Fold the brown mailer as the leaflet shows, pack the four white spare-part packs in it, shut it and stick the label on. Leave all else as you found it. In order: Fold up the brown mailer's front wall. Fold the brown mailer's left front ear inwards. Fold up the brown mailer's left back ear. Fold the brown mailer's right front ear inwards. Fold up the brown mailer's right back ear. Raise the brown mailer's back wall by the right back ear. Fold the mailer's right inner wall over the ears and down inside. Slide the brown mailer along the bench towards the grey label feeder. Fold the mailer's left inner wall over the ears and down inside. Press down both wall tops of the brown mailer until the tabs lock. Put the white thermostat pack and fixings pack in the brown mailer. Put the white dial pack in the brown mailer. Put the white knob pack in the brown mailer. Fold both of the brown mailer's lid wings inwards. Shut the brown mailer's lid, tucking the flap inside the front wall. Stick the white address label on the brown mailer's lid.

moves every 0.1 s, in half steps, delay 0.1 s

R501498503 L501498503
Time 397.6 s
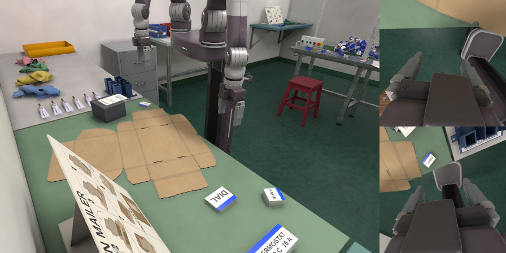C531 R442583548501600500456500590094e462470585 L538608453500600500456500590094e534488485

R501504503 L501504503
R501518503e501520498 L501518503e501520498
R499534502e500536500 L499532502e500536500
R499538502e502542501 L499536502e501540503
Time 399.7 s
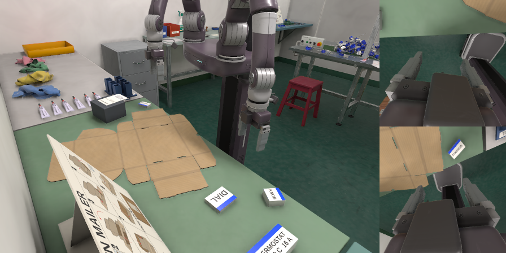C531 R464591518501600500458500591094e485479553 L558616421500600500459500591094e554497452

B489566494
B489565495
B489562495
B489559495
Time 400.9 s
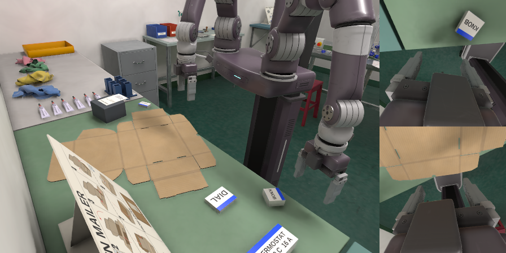C531 R496591472500600500461500592094e517478507 L585616371500600500462500592094e583496404

hold
hold
L503500499
hold
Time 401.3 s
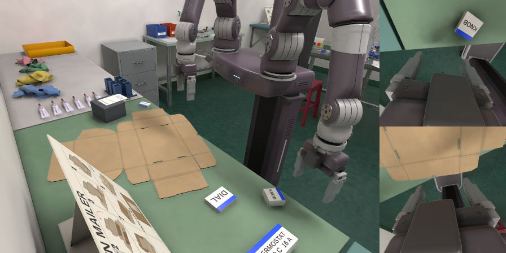C531 R495591472501600500461500592094e517479507 L585616372500600500462500592094e583496404

hold
hold
hold
hold
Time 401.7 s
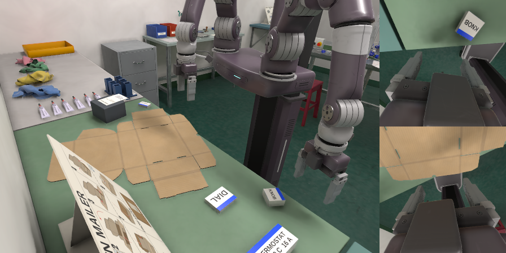C531 R495591472501600500461500592094e517479507 L585616372500600500462500592094e583497404

R486506496500484500500 L487498522500508500460
R470514492500470500500 L473498547500518500460
R464520491500464500500 L458498568500528500460
R462518490500462500500 L450498582500534500460
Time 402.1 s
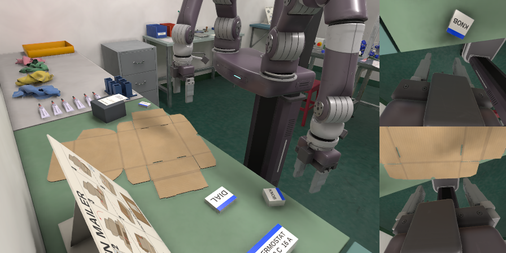C531 R490594470501600501445500584094e513482505 L580616380500600500473500596043e579494407

R462518490499462502500 L446498589500536500460
R465518489499464502500 L447498592502536501486
R465518489499464502500 L446498593502536501500
R465518489500464500500e486514492 L446498593502538501500e456492548
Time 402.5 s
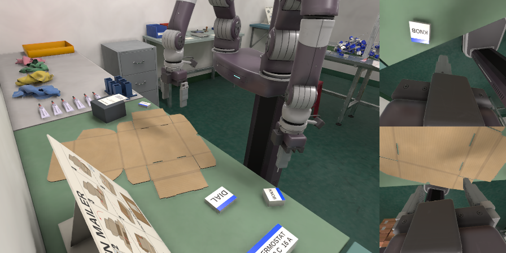C531 R482598467501600500424500565094e508487502 L568616399500600500500500600000e570490414

R464518491500464500500e486514492 L444498592500538500500e457496565
R464518491500464500500e486514492 L443498594500538500500e459498571
R465516489499464502500e486512492 L445498591502536501500e457498563
R465518489500462500500e477528489 L446500593502536501500e444496544
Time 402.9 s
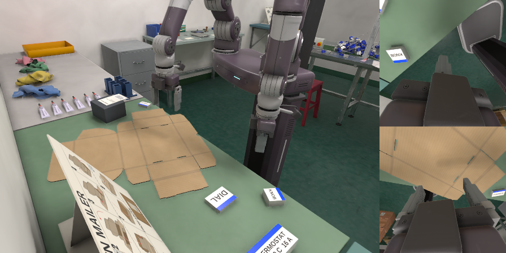C531 R474602465500600500409500542094e503492499 L555616418500600500528500596000e561490429

R464518486500462500500e476530490 L446500593500538500500e424494532
R463518488499464502500e479530492 L448500590500536500500e415496538
R464518491499464502500e481530493 L444498588502536501500e430498564
R466518492499464502500 L443498590502538504500
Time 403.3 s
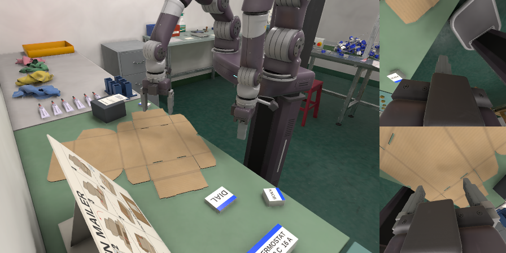C531 R466606461501600501401501515094e498499497 L543616438501600499553500585000e544489439

R467516490499464502500 L447498592501538503500
R465516489500464500500 L445498591502538501500e458500584
R465518489500464500500 L443498590502538501500
R465520489499464502500 L444500583503536502500
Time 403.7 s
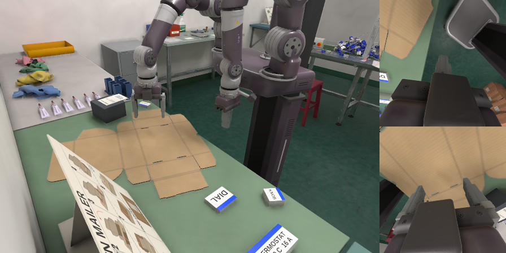C531 R458610459501600501401501487094e493507496 L531616457500600499574500567000e535489459

R469524489499464502500 L457508565500536504500
R475530492499468502500 L469518542498534508500
R482548494499482502500 L485532517496532511500
R492560498 L497536498495530516500e475542511
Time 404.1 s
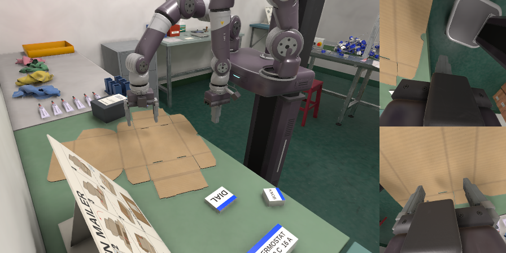C531 R452618457500600500406501466094e489516494 L525621467496600497589505546000e528494469

R500542500 L502524492496518511500e480528502
Le492512498
hold
hold
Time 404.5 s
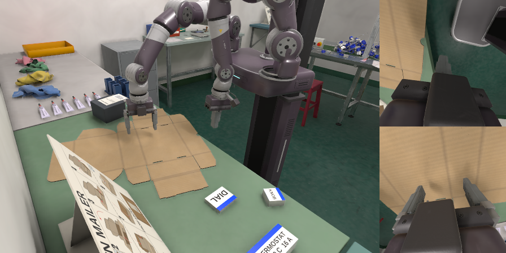C531 R452623457500600500406500466094e489520493 L525624466490599496592510538000e526497469

R502498501
hold
R501508498 L502502501
R499522495498498499500 L502510501
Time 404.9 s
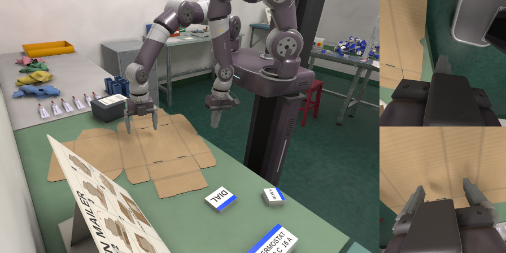C531 R452624457500600500406500466094e489521493 L525624466490599496592510539000e526497469

R497534494 L501518498
R498536496 L499522497
R501534498 L499524497
R502528501 L501528498
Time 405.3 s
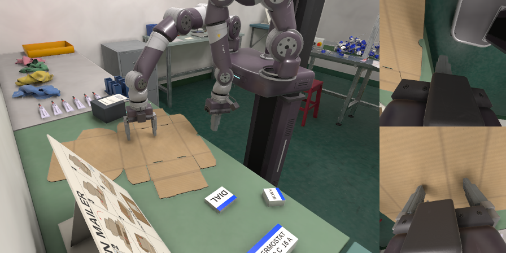C531 R451632455501600500406500465094e488529492 L525629465491599496592510539000e523503469

R512520500500496500500 L502526497
R529518498500488500500 L500524496
R544518496500484500500 L498522496502498501500
R555518497500486500500 L502516497
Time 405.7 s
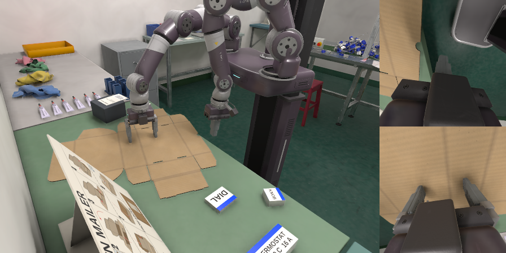C531 R454632455501600500409501459093e489528491 L524635465490599496591510539000e520509468

R549518499500488500500 L504508498
hold
L500500500
hold
